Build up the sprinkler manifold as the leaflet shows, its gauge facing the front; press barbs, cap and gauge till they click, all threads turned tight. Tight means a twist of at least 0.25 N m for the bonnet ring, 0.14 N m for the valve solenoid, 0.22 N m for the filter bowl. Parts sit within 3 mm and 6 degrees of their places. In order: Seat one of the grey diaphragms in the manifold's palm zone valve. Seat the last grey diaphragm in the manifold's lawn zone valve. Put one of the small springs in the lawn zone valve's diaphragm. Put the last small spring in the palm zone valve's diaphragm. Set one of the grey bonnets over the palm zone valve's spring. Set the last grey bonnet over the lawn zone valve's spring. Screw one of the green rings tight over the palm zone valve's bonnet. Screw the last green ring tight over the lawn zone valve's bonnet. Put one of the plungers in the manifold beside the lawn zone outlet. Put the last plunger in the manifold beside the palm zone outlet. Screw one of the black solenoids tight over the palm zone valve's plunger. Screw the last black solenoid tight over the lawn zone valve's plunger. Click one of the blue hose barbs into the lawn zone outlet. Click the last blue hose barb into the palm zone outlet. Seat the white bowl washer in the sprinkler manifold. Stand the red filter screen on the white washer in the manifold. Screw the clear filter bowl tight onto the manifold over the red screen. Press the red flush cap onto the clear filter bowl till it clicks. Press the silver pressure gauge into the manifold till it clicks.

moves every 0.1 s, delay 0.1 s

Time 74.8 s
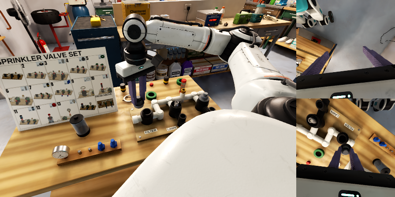C542 R496592347499600500424499435030e573538342 L377542186500600500436501423128e422496130 E450542

R552494508
R551496508
R548500508
R542503507
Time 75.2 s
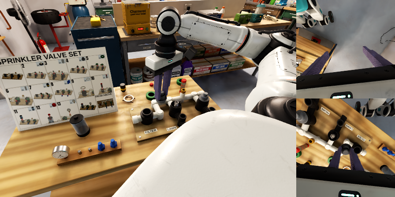C542 R516590350499600500424499435030e588538334 L377542186500600500436501423128e422496130 E450542

R531506505
R520507503
R510505501
hold
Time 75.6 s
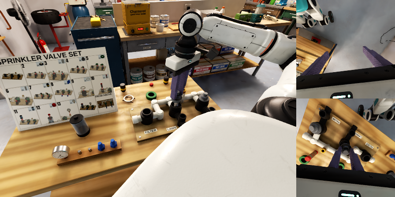C542 R530592353500600500424499435030e599538324 L377542186500600500436501423128e422496130 E450542

hold
hold
R500506501
R500512502
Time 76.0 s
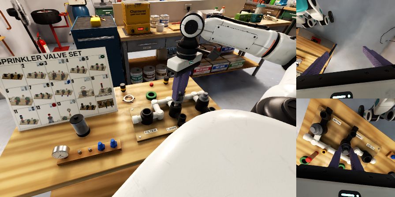C542 R531593353500600500424500435030e599538324 L377542186500600500436500423128e422496130 E450542

R500515502
R500516501
R500515500
R500512499
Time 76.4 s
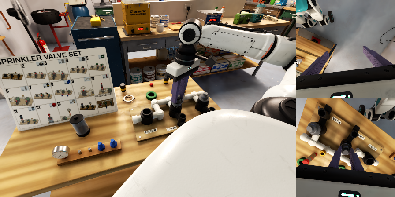C542 R531599353500600500424500435030e599538323 L377542186500600500436500423128e422496130 E450542

R500507500
hold
R500500500
hold
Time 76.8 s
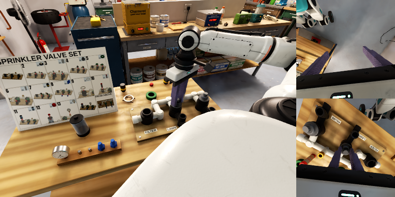C542 R531602353500600500424500435030e600538323 L377542186500600500436500423128e422496130 E450542

R500500500500500500540
R500500500500500500540
R500500500500500500540
R500500500500500500540
R500500500500500500525
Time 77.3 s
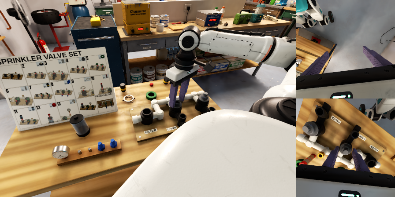C542 R531602353500600500424500435070e600538323 L377542186500600500436500423128e422496130 E450542

hold
hold
hold
R500498500
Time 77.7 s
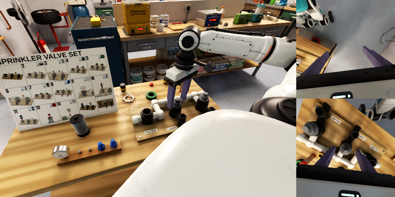C542 R531602353500600500424500435076e600538323 L377542186500600500436500423128e422496130 E450542

R500488500e499503502
R499479500500499500500e498504504
R496479503500494500500
R492485508500486499500
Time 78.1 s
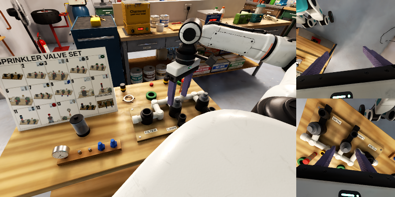C542 R530596353500600500425500434076e599539324 L377542186500600500436500423128e422496130 E450542

R484490518500473499500
R475492528500460500500
R470497535500451500500
R468503537501447500500
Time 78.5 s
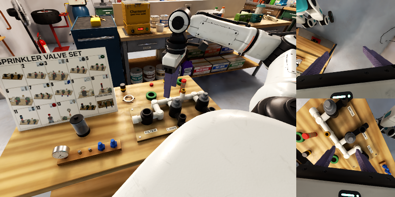C542 R520592365500600499474499403076e587538334 L377542186500600500436500423128e422496130 E450542

R468510538501446500500
R471516538501446500500
R476524534501447500500e469502514 Le500500500
R480530529501450501500e475503510
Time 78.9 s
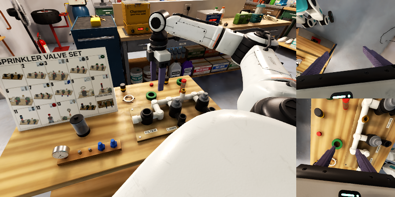C542 R507599380501600499553498416076e571540343 L377542186500600500436500423128e422496130 E450542

R488530521501458501500e485505505
R495527512502468501500
R499515506502483501500
R500505502501495500500
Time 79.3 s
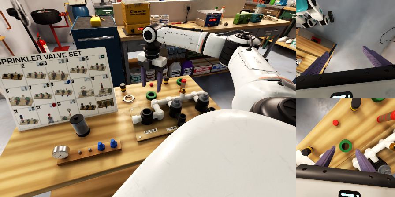C542 R504609386500600500586500449076e566541344 L377542186500600500436500423128e422496130 E450542

R500501500
hold
hold
hold
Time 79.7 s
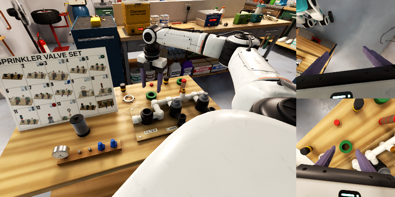C542 R504609387500600500587500451076e566542344 L377542186500600500436500423128e422496130 E450542

R501515500
R501529500
R501530500
R500524500
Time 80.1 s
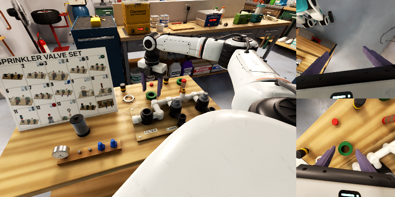C542 R504619387500600500587500450076e566544344 L377542186500600500436500423128e422496130 E450542

R500513500
R500504500
hold
hold
R500500500500500500460
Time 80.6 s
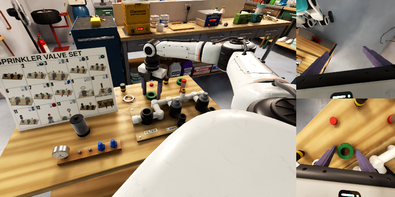C542 R504623387500600500587500450076e565545344 L377542186500600500436500423128e422496130 E450542

R500500500500500500460
R500500500500500500460
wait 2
R500500500500500500460
R500498500500500500490
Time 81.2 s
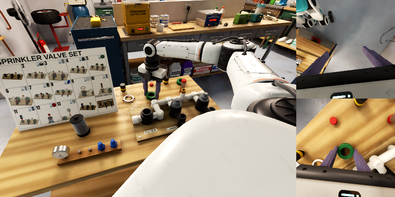C542 R504623387500600500587500450057e565545344 L377542186500600500436500423128e422496130 E450542

R502489499500498500490
R505479499500496500490
R513470496500494500500
R522464492500491500500
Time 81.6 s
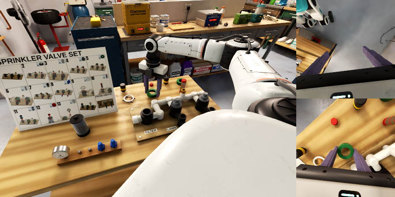C542 R507614386500600501590500455057e569543343 L377542186500600500436500423128e422496130 E450542

R532462489500489500500
R538465486499488500500
R541470484499488500500
R544474483499488499500
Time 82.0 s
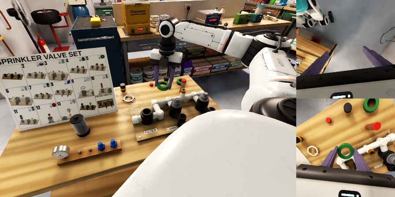C542 R523599380499600501596501472057e584539336 L377542186500600500436500423128e422496130 E450542

R546479482499488499500
R548483481499488500500
R549488480499488500500e533501469
R549493480499488500500e531503467
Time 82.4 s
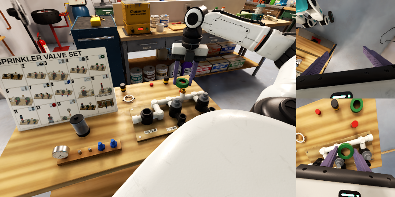C542 R544590372499600501600501490057e600538323 L377542186500600500436500423128e422496130 E450542

R546498481499491499500e528504466
R541502482499494499500e523502468
R531507487e516501475
R520509492e511501483
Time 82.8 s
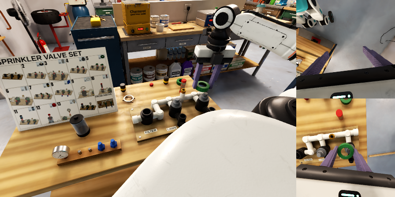C542 R562592365500600500600500501057e610539309 L377542186500600500436500423128e422496130 E450542

R510506496
hold
hold
hold
R500506499
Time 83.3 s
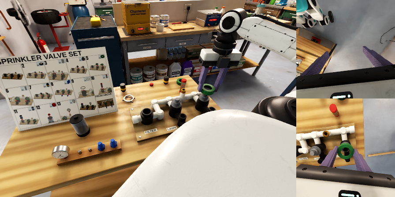C542 R564593364500600500600500500057e611539307 L377542186500600500436500423128e422496130 E450542

R500513498
R500519499
R499521500
R499518500
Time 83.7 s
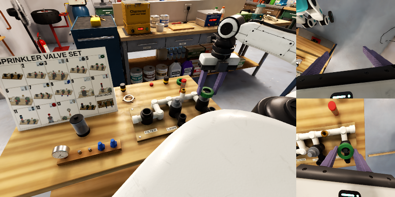C542 R564598363500600500600500500057e612539306 L377542186500600500436500423128e422496130 E450542

R500514499
R500508500
R500502500
hold
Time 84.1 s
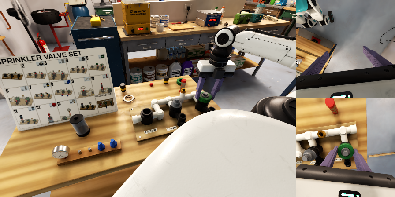C542 R564604363500600500600500500057e612539305 L377542186500600500436500423128e422496130 E450542

hold
R500502500500524500500e501502500
R500502500500549500500
R500502500500557500500e501501500
R500502500500558500500
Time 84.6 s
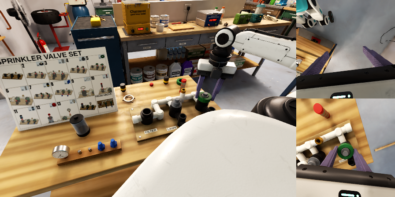C542 R564604363500600500594500465057e612539305 L377542186500600500436500423128e422496130 E450542

R500502500500558500500e501501499
R500502500500558500500
R500502500500558500500e501502500
R500502500500558500500
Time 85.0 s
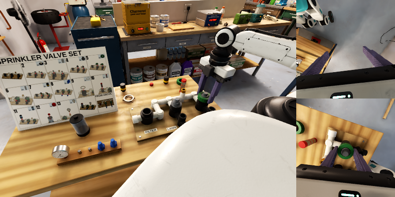C542 R564604363500600500533500406057e612539305 L377542186500600500436500423128e422496130 E450542

R500502500500559500500
R500502500500559500500e501500500
R499502500500558500500
R499502500500558500500e501502500
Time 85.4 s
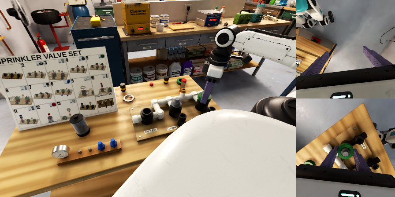C542 R564604363500600500439500421057e612539305 L377542186500600500436500423128e422496130 E450542

R499502500500558500500
R499502500500558500500
R500502500500558500500e501500500
R500502500500559500500
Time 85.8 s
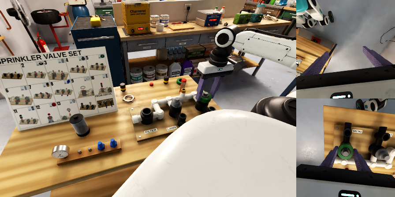C542 R564604363500600500400500497057e612539305 L377541186500600500436500423128e422496130 E450542

R500502500500559500500e501500500
R500502500500558500500
R500502500500558500500e501501500
R500502500500558500500
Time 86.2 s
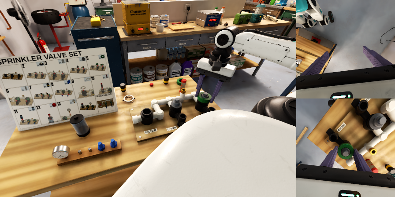C542 R564605363500600500427500568057e612539305 L377542186500600500436500423128e422496130 E450542

R500502501500558500500e501501500
R500502500500558500500
R500502500500559500500e501500500
R500502500500555500500
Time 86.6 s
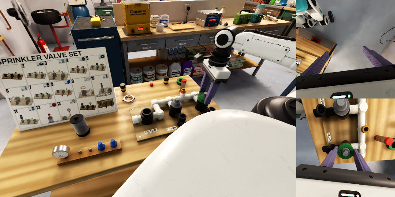C542 R564605363500600500517500599057e612539305 L377542186500600500436500423128e422496130 E450542

R500502500500534500500
hold
R500501500500502500500
hold
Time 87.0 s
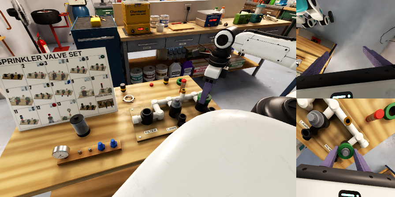C542 R564605363500600500555500584057e612539305 L377542186500600500436500423128e422496130 E450542

R500501500500501500511
hold
R500501500500500500500
hold
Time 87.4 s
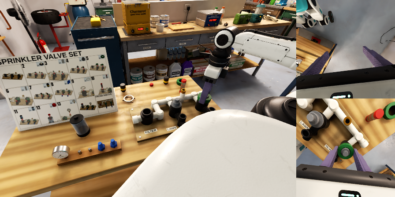C542 R564605363500600500555500583057e612539305 L377542186500600500436500423128e422496130 E450542

R500501500
hold
R500500500500496500500
R500500500500476500500e500502501
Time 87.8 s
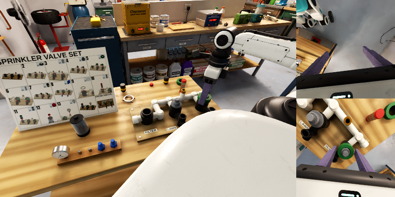C542 R564605363500600500554500584068e612539305 L377542186500600500436500423128e422496130 E450542

R500500500500454500500
R500500500500444500500e501501500
R500500500500442500500
R500500500500443500500e501501500
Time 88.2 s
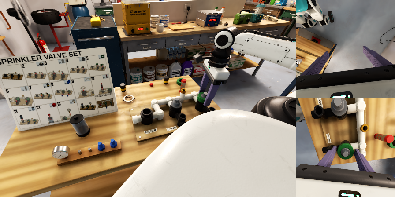C542 R564605363500600500477500597068e612539305 L377542186500600500436500423128e422496130 E450542

R500500499500443500500
R500500499500442500500e501501500
R501500500500442500500
R501500500500443500500e501501501
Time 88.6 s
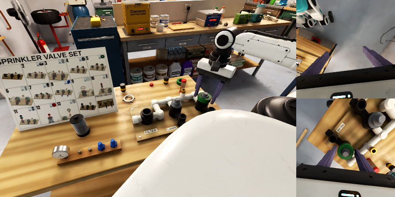C542 R564605363500600500416500554068e612539305 L377542186500600500436500423128e422496130 E450542

R500500500500443500500
R500500500500443500500e501500501
R500500500500442499500
R500500501500442500500e501501501
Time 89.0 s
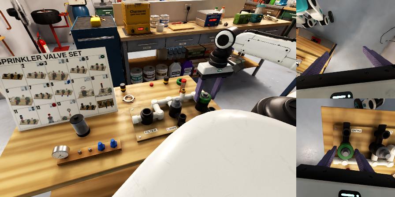C542 R564605363500600500409500459068e612539305 L377542186500600500436500423128e422496130 E450542

R500500500500443500500
R500500500501443500500e501501499
R500500500501442500500
R500500500500442500500e501501500
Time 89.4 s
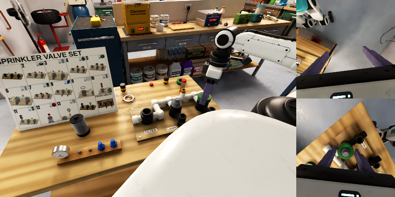C542 R564605363500600500463500407068e612539305 L377542186500600500436500423128e422496130 E450542

R500500500500443500500
R500500501500443500500e501501500
R500500500500443500500
R500500500501442500500e501500500
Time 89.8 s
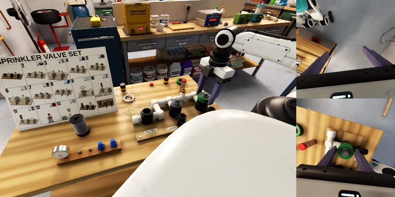C542 R564605363500600499558500418068e612539305 L377542186500600500436500423128e422496130 E450542

R500500500501442500500
R500500500500443500500e501501500
R500500500500447500500
R500500500500467500500
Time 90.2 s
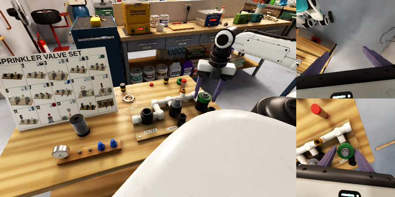C542 R564605363500600500598500481068e612539305 L377542186500600500436500423128e422496130 E450542

R500500500500489500500
hold
hold
R500500500500500500460
R500500500500500500460
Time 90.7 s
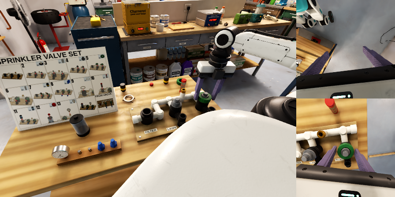C542 R564605363500600500600500501068e612539305 L377542186500600500436500423128e422496130 E450542

R500500500500500500460
R500500500500500500460
R500500500500504500490
R500500500500524500490e501502500
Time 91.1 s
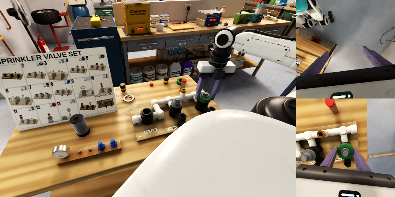C542 R564605363500600500600500500057e612539305 L377542186500600500436500423128e422496130 E450542

R500500500500545500490
R500500500500555500500e501500500
R500501500500556500500
R500500500500556500500e501501500
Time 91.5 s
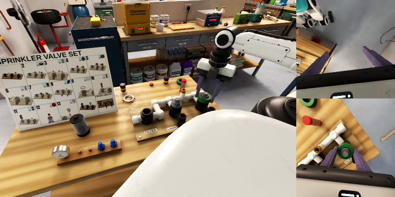C542 R564605363500600500571500429057e612539305 L377542186500600500436500423128e422496130 E450542

R500500500500556500500
R500500500500556500500e501501500
R500500500500557500500
R500500500500557500500e501500501
